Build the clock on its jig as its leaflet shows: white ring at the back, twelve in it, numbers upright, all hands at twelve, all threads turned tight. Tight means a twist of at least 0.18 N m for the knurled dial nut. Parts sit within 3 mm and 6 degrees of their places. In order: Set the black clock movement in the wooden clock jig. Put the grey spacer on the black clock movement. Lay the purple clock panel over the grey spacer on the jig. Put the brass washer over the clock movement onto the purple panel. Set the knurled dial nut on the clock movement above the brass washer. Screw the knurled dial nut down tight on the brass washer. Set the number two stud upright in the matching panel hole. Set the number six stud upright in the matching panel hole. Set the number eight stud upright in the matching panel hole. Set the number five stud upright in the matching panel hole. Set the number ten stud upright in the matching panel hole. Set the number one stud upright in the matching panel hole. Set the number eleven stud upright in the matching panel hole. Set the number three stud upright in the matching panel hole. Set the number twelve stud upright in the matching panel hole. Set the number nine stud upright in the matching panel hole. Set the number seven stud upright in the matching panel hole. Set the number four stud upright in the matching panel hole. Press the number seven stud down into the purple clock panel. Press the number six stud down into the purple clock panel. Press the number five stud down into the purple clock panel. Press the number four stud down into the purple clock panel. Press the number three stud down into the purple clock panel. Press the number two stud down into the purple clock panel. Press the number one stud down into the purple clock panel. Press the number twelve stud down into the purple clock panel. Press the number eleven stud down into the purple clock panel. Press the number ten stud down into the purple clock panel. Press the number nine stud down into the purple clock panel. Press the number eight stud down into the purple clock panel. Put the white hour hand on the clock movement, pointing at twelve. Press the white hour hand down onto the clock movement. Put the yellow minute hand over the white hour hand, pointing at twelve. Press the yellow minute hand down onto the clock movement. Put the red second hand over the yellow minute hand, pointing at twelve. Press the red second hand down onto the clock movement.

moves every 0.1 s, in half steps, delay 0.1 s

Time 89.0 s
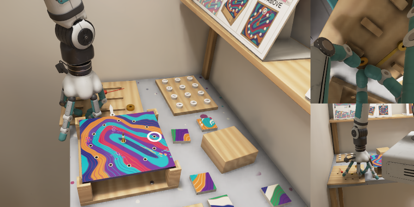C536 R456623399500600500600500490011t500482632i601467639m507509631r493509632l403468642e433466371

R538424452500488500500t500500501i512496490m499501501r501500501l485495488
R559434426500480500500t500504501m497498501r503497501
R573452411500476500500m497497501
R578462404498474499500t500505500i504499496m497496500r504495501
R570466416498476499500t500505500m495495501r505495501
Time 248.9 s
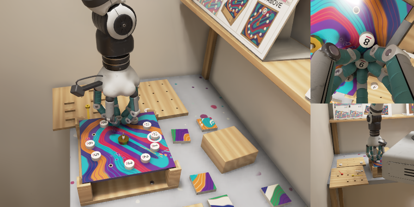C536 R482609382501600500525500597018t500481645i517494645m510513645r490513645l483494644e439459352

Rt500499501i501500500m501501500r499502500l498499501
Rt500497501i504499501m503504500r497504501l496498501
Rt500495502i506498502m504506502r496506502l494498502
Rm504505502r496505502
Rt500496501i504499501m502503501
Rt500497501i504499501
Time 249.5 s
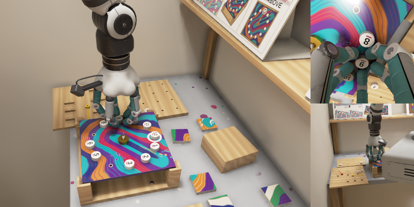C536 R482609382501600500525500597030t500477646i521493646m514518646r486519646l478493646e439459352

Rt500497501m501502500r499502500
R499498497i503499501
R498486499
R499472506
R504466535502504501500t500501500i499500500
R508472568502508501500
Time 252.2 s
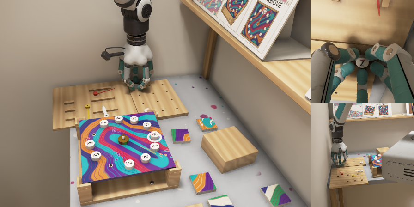C536 R490622442500600500551500586026t500479646i519494646m513518646r488517646l480493646e443490384

Rt500498501i502499501m501501501r499502501
Rt500496502i504499502l496499502
Rt500499501i501500501r500500501l500500501
Rt500503501i497501501m498498501r502497501l503501501
Rt500504501m498497501
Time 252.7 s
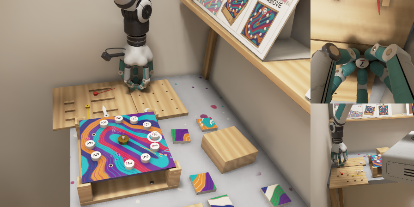C536 R490622442500600500551500586024t500480646i519494646m513517646r488516646l482494646e443490384

R497504496t500505500i495502500m497496500r503496500l505502500
Ri495502500m496495500r503495500l505502500
Rt500501499i498500499m499499499r501498499l502501499
Rt500505497i494502496m496495496r504494496l506502496
Ri493502495l507502495
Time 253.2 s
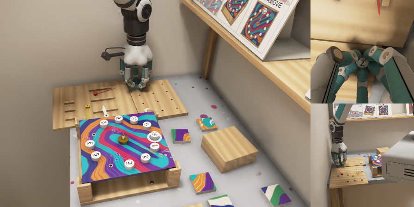C536 R490622442501600500551500586017t500483647i516495647m510514647r490514647l485495647e443490384

R497504496
R497494496i494502497l506502497
R497484496
R496474489
R494468475
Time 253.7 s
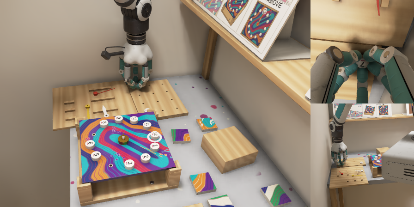C536 R490620442500600500550500586016t500484646i516495646m510514646r491513647l485495646e443489383

R483468441500502500500
R474470406
R468470385499502502500
R466470380499502502500
R465470377500504500500
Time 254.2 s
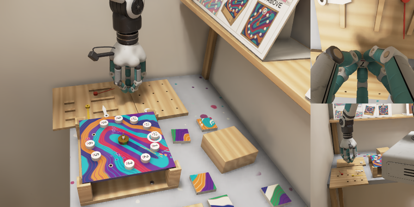C536 R484612421500600500552500586016t500484646i516495646m510514646r491513647l485495646e440474374

R465468377
R465468377499502502500
R464470379497502501500
R464470379497502501500
R467472383497502501500
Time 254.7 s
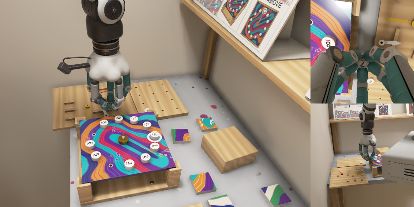C536 R474604388500600500554500584016t500484646i516495646m510514646r491513647l485495646e433457355

R472486400
R478504425500502500500
R489520457
R496528480i493501497m498495498
R498520495497500501500
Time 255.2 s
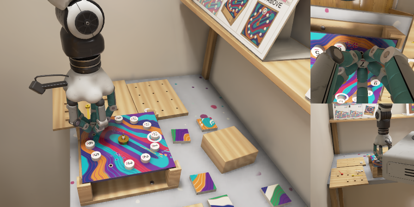C536 R469605368500600501555499583016t500484646i516495646m510513646r491513647l485495646e430450344

hold
hold
hold
R501504498
R501508498500498500500
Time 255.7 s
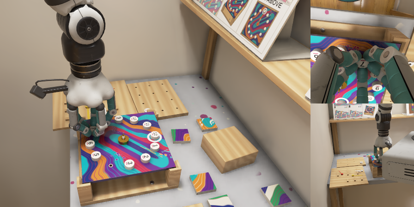C536 R469606368500600500555500583016t500484646i516495646m510513646r491513647l485495646e432452345

R501510498
R498508499
R498506499m497496497l507501497
hold
hold
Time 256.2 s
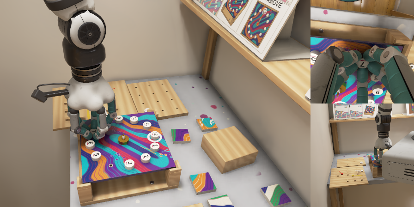C536 R469609368500600500554500584016t500484646i516495646m510513646r491513647l485495646e434453346

Rt500503499i495501498m498497499r502496498l505501498
Rt500501499i498500499m499499499r501499499l502500499
Rt500499500i501500500m501500500r500501500l499500500
hold
Rt500499500i501500500m501501500r499501500l499500500
Rt500499500l499500500
Rt500497500i503499500m502503500r498503500l497499500
Rt500494500i507497500m503506500r496506500l492497500
Rt500494500m503505500r496505500l491497500
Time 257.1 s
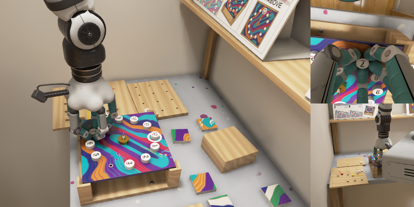C536 R469609368500600500554500584023t500481647i518494647m512516646r489516646l483494647e434453346

Ri504499500l495498500
hold
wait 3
R500496500
R502482501
R508470511501498498500
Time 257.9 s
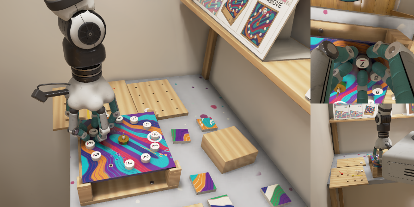C536 R469608368500600500554500584033t500476647i523492647m515520646r486520646l477492646e434453346

R532472539500494500500
R557482571500488500500
R575498590500486500500
R580508597500486500500
R579512599500486500500
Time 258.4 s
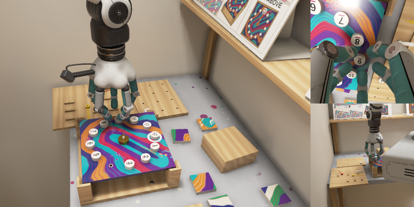C536 R482604384500600500547500588033t500476647i523492647m515520646r486520646l477492646e435455350

R577516596502486501500
R568532585503488499500
R556548568503490499500
R532550539501494498500
R511540514
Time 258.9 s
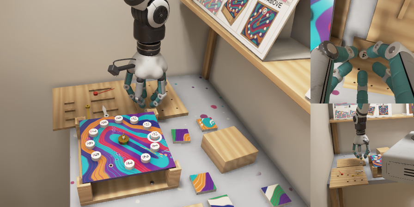C536 R500613407499600500537501593033t500476647i523492647m515520646r486520646l477492646e447472364

R500522500
hold
hold
hold
R498508499t500503500i497501500m498498500r501498500l503501500
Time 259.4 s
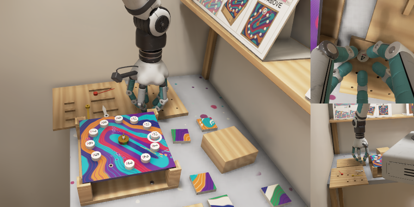C536 R501617408500600500537500593033t500476647i523492647m515520646r486520646l477492646e449477366

R498520499t500503499i496501499m498498499r502497499l503501499
R498524499t500507497i491503496m494493496r506492496l509503496
R498522499t500501500i499500500m499499500r501499500l501501500
R498512499t500502499i497501499m498498499r501498499l503501499
Rt500498501i503499502m502503502r498503502l497499502
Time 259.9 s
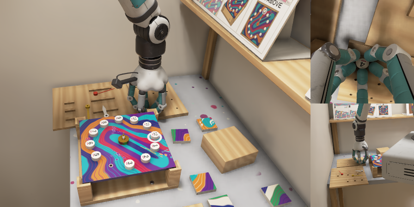C536 R501622408500600500537500593022t500481645i518494645m511516645r489515645l482494645e451480368

Rt500499500i500500501m501500500r500500501l500500501
Rt500502499i496501498m498496498r503496498l504502498
Rt500504498i494502497m496494497r504495497l506502497
Rt500503499i495502497m497496498
R499498497i497501499r501498499l502501499
R499490497i498501499m499500500
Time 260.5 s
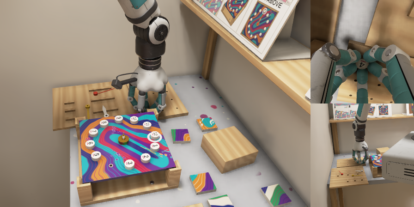C536 R501623408500600500537500593017t500483644i516495644m510513644r491513644l484495644e451480368

R499480497t500500501m500500501r501499500l501500500
R498468499
R499456497i498500499m500499499
R496434489t500500499l501501499
R490414473
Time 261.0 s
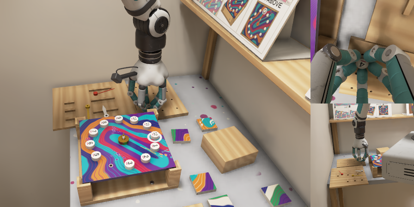C536 R501617408500600500537500593018t500482645i516495644m510514644r490514645l484494645e449476366

R481428436i499501499r501499499
R472456400500498500500m499500500
R465476382
R463482381
R463486381
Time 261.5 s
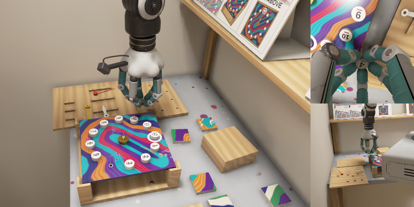C536 R495602389501600500536499593019t500482644i516495644m510514644r490514645l484495644e441460353

R464486379
R464486379
R465490382
R468510394
R475530413
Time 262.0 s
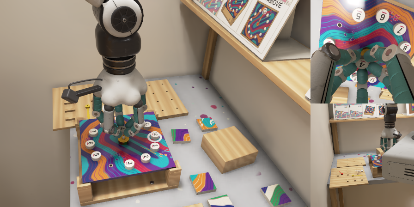C536 R486598357500600501536499593019t500482644i516495644m510514644r490514645l484495644e433450336

R484540448
R495536482
R499522497
hold
R498500499500500500500
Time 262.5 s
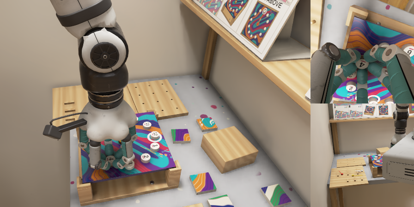C536 R482607345500600500536500593019t500482644i516495644m510514644r490514645l484495644e438452333

hold
hold
R500504500500496500500
R499508502500492500500
R499510502
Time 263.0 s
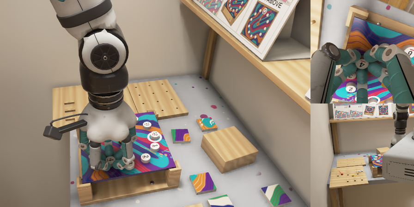C536 R482607345500600500535500594019t500482644i516495644m510514644r490514645l484495644e439453333

R500510500
hold
hold
R498500499
hold
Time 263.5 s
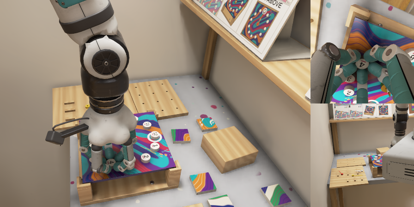C536 R482609345500600500533500595018t500482644i517495644m510514644r490513644l484495644e441454334

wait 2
Rt500500501i499500500m501500500
Rt500497501i502499501m502502501r498502501l497499501
Rt500495502i505498502m504505502r496505502l494498502
Rt500494501i506498502m504505502r496506502l493498502
Rt500494502
Ri504499501r497504501l497499501
Rt500497501i504499501l498499501
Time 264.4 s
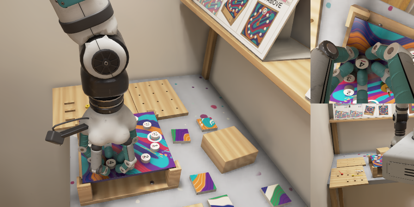C536 R482609345500600500533500595030t500477646i521493646m514519646r487518646l478493646e441454334

R498500499t500497501r498503501
R497492501i503499501
R498478504r498502501
R494462522t500500501i500500501r500500501
R488452549t500501500i499500500r501499500
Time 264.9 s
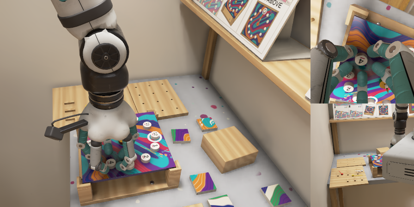C536 R482606346500600500533500595035t500474647i525492647m514519646r485521647l476492647e439453333

R483456560
R485472550t500501499
R493488530
R499496513
hold
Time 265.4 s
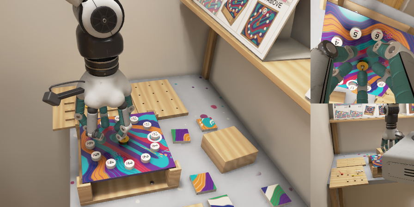C536 R479598358500600500533500595033t500475646i524492647m514519646r485520647l476492647e430449337

hold
hold
hold
Rm500501501
Rt500491504i513496504m506508504r495507503l487496504
Rt500470507i539487506m518525507r482524506l458486506
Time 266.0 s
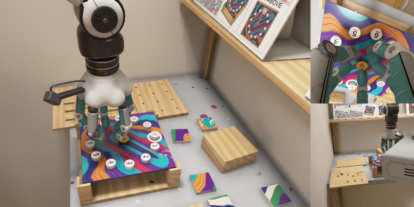C536 R479598358500600500533500595034t500475647i524492647m515520647r485520647l476492647e430449337

Rt500453504i572477493m529540503r472538503l437480497
Rt500448496i570477481m529540497r469542497l429477480
Ri545485480m522531494r477531494l451484478
Rt500481495m512517495
Ri512496491r495507497l489496491
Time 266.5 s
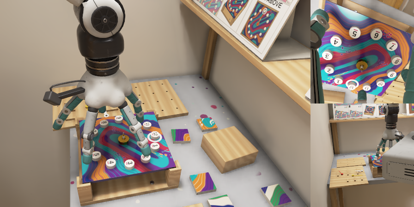C536 R479598358500600500533500595155t500413648i604466637m550569649r450569649l395466636e430449337

Rt500497499l494498495
Rl497499498
Rt500516506i493503506m495493503r506493504l510504509
Rt500550510i462515523m485480508r518478509l538516524
Rt500579502i435525527m472463509r531462509l562526526
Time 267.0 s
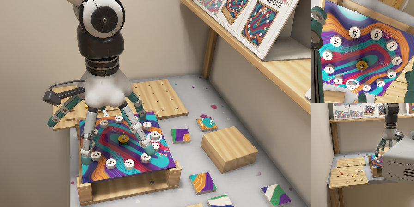C536 R479598358500600500533500595152t500419651i608465634m550569649r450569649l393466635e430449337

Rt500593479i428527517m467456505r530462505l568528517
Rt500569472i450519506m476468501r525469500l549520505
Rt500536479m487483499
Rt500506496i488504498m498497500r504495500l513504498
Ri490503495m498497497r501497497l511502496
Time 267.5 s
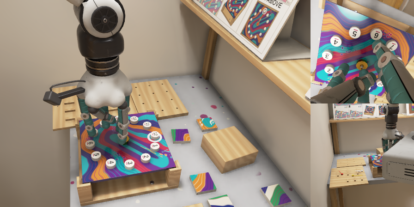C536 R479598358500600500533500595038t500524631i532494657m516524656r486525656l467496656e430449337

Rt500490507i489501485m497495486r502494486l511500485
Rt500480513i494498467m497494467r501495467l507497467
Rt500485509i504495460m502502459r498499459l497494460
Rt500483510i509495470m503506468r497504468l492494470
Rt500493503m503505486r497504486
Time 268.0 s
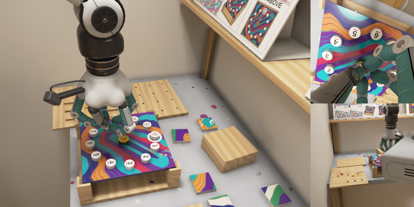C536 R479598358500600500533500595015t500505644i520494618m513517619r488516618l480494618e430449337

Ri504499495m503504497r497504497l496498495
Rm501501497r498503498l498499498
R495500502i501500499m501501497
R479504517r499501498
R464508534
